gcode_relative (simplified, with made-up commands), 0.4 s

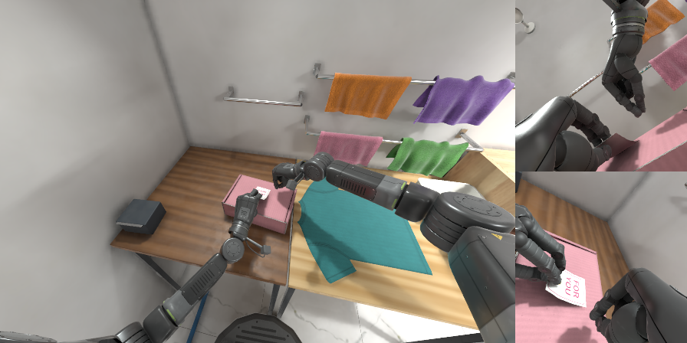R 572 -2 892, 8 11 -99, 60 79 13, 0, tips 10 46 122, 21 49 125, 6 44 69, -10 41 61, -22 40 55. L 519 74 873, 88 -14 -46, -46 8 -89, 0, tips 15 -42 123, 24 -52 125, 6 -53 125, -10 -43 56, -22 -42 51. Base. Head 8 42. Camera 83 11 1426, 72 10 -68, 14 -99 0

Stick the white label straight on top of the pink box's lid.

T2 G91 G1 X-0.2 Y-0.7 Z-3.6 A0.6 B3.7 C-0.1 S0.0
